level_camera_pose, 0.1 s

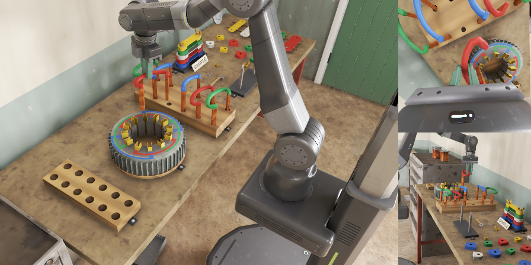R -143 673 1028, -2 100 2, 62 2 -78, 15. Base. Camera 891, 3 67 74, 100 -5 0
R464668507498600502562502422015 B500500500

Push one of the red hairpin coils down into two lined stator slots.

R459668495499600502551502414000
